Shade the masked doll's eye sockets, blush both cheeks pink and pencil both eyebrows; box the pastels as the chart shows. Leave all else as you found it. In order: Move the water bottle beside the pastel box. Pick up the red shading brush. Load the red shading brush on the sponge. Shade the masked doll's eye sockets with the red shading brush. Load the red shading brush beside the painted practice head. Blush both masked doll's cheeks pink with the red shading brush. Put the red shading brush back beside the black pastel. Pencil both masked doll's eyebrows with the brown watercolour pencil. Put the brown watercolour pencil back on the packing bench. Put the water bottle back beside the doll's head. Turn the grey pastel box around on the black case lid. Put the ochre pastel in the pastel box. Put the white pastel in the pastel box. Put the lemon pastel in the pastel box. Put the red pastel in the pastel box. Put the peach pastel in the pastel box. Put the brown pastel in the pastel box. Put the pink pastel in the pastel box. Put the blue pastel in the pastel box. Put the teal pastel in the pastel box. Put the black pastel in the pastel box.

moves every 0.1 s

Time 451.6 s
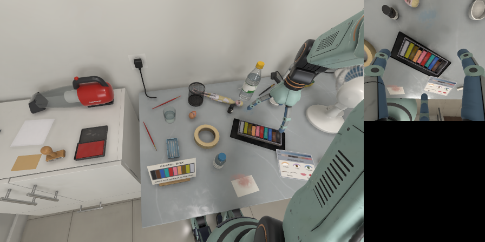C556 R590623346500600500594500466142t500418646i571541647m429541647e559513280 E490556

hold
hold
hold
hold
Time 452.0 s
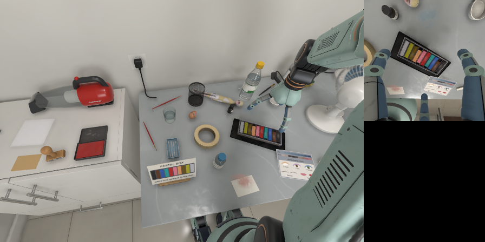C556 R590623346500600500594500466142t500418646i571541647m429541647e559513280 E490556

hold
hold
hold
hold
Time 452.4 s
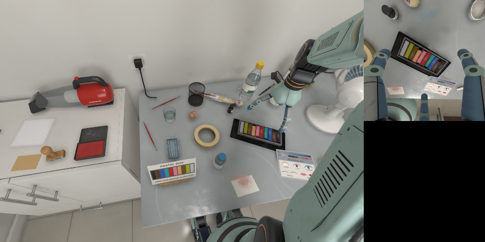C556 R590623346500600500594500466142t500418646i571541647m429541647e559513280 E490556

done
